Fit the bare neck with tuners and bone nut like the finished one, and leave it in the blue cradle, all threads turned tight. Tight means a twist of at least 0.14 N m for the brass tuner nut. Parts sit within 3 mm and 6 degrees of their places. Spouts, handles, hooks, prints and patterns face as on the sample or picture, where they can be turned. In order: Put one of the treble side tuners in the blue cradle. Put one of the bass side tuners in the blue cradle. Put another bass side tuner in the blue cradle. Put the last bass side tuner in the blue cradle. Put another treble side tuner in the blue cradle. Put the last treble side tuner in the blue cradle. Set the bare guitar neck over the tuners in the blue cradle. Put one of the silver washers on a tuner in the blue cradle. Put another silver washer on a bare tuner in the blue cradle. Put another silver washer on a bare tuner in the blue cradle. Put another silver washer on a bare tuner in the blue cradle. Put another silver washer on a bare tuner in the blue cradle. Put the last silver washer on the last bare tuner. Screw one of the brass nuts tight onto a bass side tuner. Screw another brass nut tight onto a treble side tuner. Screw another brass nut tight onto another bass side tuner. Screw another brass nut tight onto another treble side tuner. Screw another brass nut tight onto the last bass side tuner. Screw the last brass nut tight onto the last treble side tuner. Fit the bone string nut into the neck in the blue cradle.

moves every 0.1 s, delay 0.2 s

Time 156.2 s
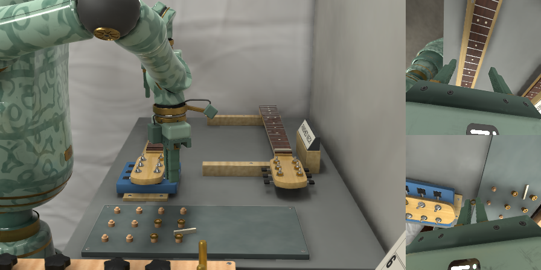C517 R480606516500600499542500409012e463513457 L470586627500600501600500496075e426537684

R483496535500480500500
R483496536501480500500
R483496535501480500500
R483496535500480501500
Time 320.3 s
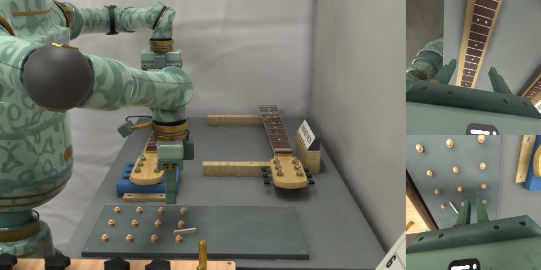C517 R482609492499600501490499599014e448535432 L470586627500600501600500496075e426537684

R511505476499490500500
R504502491
hold
hold
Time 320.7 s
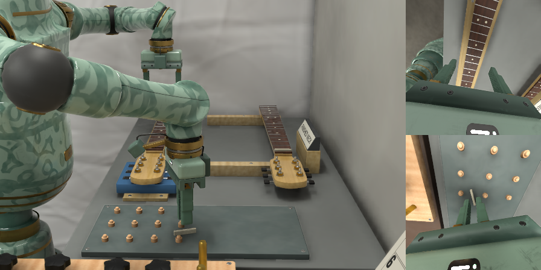C517 R488612479499600500471500596014e442534428 L470586627500600501600500496075e426537684

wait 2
R499499501
hold
R500499501
hold
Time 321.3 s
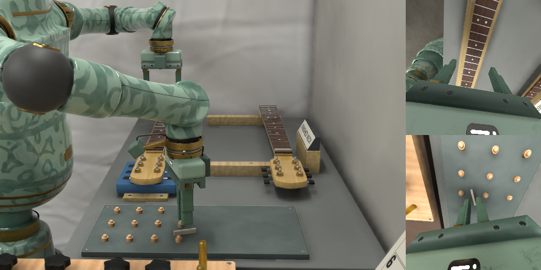C517 R488612479500600500471500596014e442534428 L470586627500600501600500496075e426537684

hold
hold
R499508500501500500500
R498516499
R498514499
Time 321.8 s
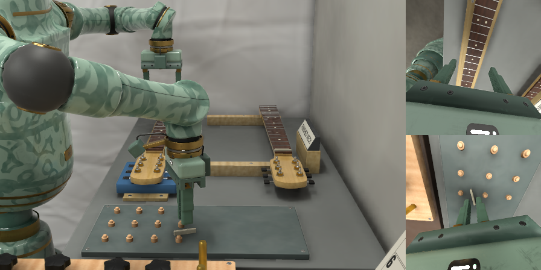C517 R489612479500600500471500596014e443534428 L470586627500600501600500496075e426537684

R500506499
R500502500
hold
hold
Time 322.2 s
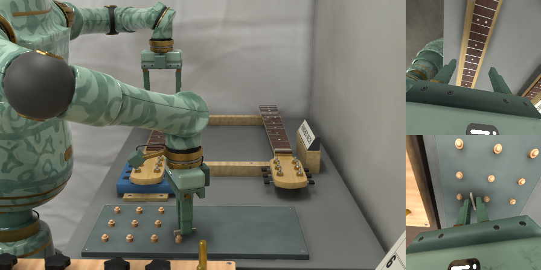C517 R488617479499600501471499596014e443537428 L470586627500600501600500496075e426537684

R500499500500501500486
hold
R500499500500500500500
hold
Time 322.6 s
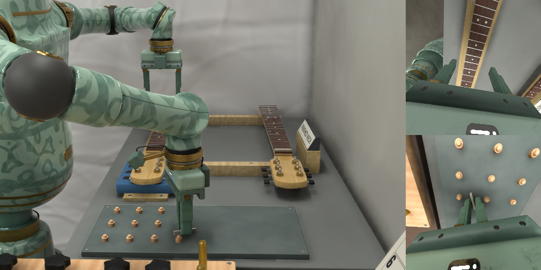C517 R488617479499600501472499596004e443537428 L470586627500600501600500496075e426537684

hold
hold
R499484500
R498470504
R494472521500502500500
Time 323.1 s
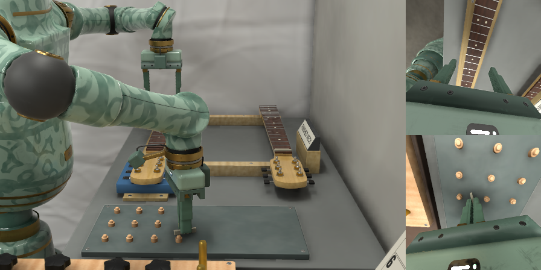C517 R488617479499600501472499596004e443537428 L470586627500600501600500496075e426537684

R490484540500504500500e519493516
R489492550500505500500
R488494552500505501500
R487495551500505501500
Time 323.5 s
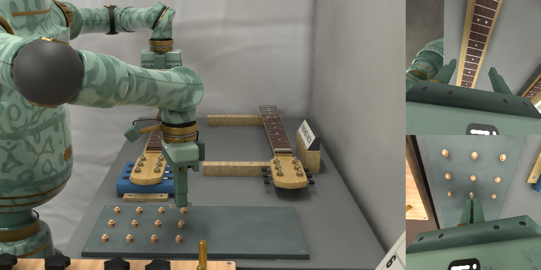C517 R486607490500600500475500597004e445533430 L470586627500600501600500496075e426537684

R487495551500505500500
R487495551501505500500
R488494552501505500500
R488495552501505500500
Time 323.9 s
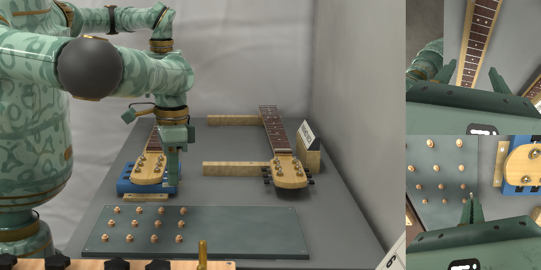C517 R481605511499600500483500599004e457534442 L470586627500600501600500496075e426537684

R488495552500505500500
R487495551500505500500
R487494551501505500500
R488494551501505500500
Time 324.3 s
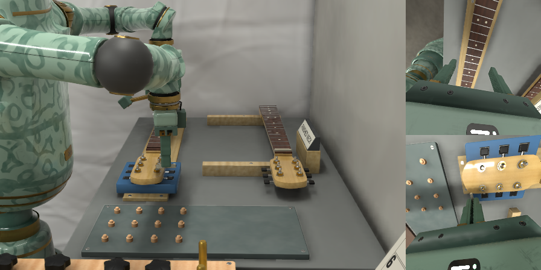C517 R476603533499600500490500599004e467536459 L470586627500600501600500496075e426537684

R488495551500506500500
R488495551500505499500
R487496550501505499500
R489500543501504500500
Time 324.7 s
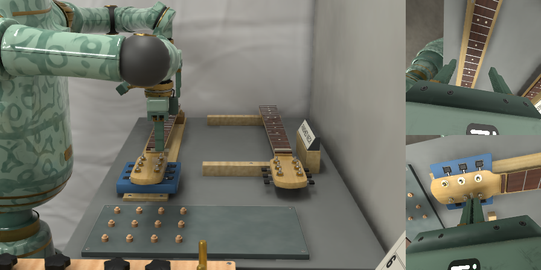C517 R471601554499600500498500600004e472537479 L470586627500600501600500496075e426537684

R492506534501503500500
R496506519
hold
hold
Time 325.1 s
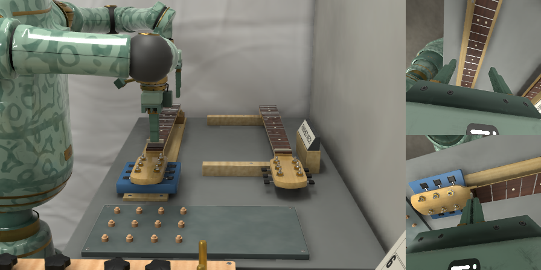C517 R467602571499600500503500600004e472539497 L470587627500600501600500496075e426537684

hold
hold
hold
R500504500500501500500
R500507501
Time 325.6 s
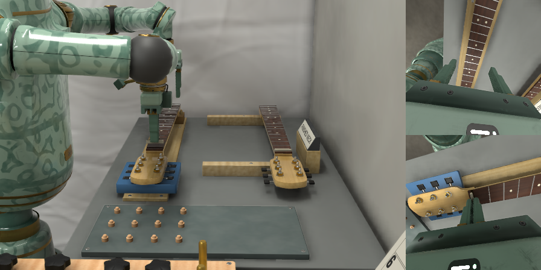C517 R467602571500600501503499600004e472539499 L470586627500600501600500496075e426537684

R500507501
R500505500
R499503500
hold
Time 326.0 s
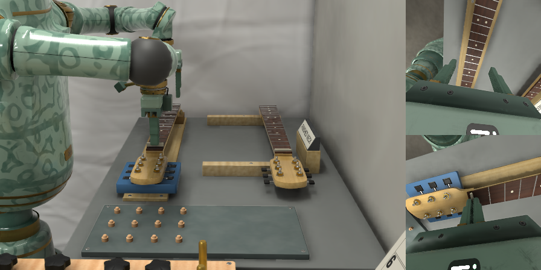C517 R467604572499600501504499600004e472541499 L470586627500600501600500496075e426537684

R500500500
R500501500
R500502500
hold
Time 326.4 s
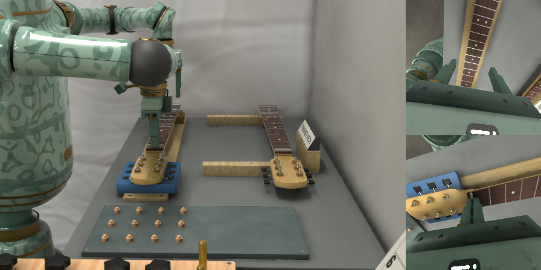C517 R467605572499600501504499600004e472541499 L470586627500600501600500496075e426537684

R500501500
hold
hold
hold
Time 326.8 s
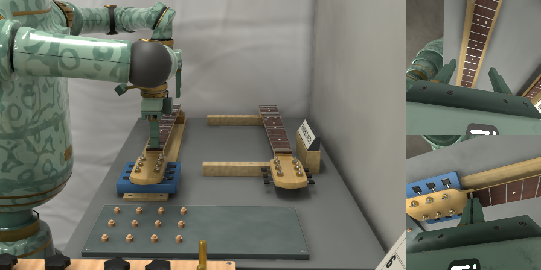C517 R467606572499600501504499600004e472542499 L470586627500600501600500496075e426537684

R499503500
R499506500
R499508500
R499511500
R499512500
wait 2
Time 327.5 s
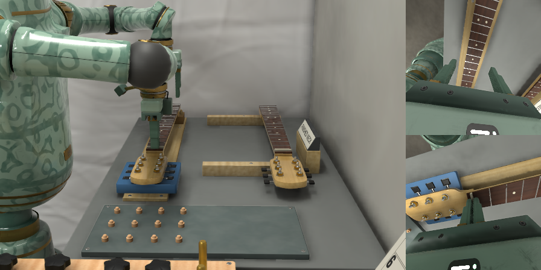C517 R467606572500600501504499600004e472542499 L469586627500600501600500496075e426537684

R499505500
R499500500
R499497500
R499495500
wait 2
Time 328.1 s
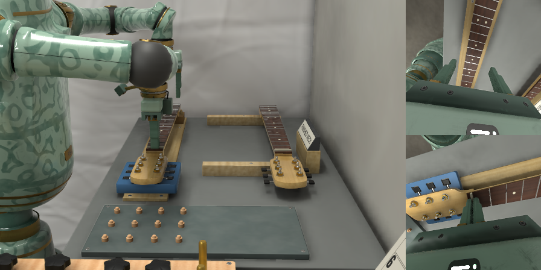C517 R467606572499600501504499600004e472542499 L470587627500600501600500496075e426537684

hold
R500497500
R500494500
R499495500
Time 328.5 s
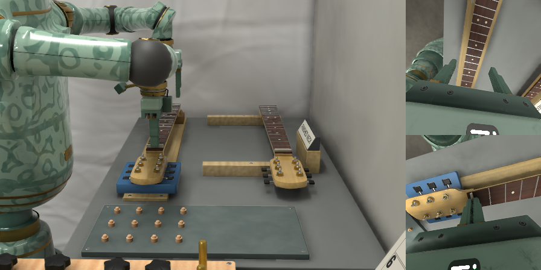C517 R467605572499600501504499600004e472541499 L470586627500600501600500496075e426537684

R499497500
hold
hold
hold
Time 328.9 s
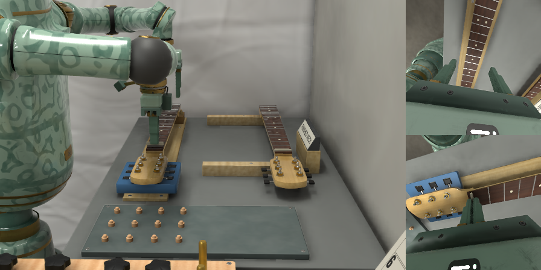C517 R467603572500600501504499600004e472540499 L470586627500600501600500496075e426537684

R499502499
R499504499
R499505499
R500504500
R500503500
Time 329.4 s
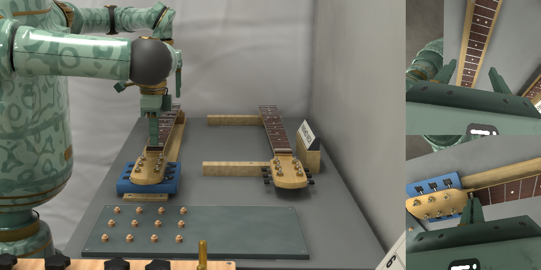C517 R467605571499600501504499600004e472540499 L470586627500600501600500496075e426537684

R499503500
hold
hold
hold
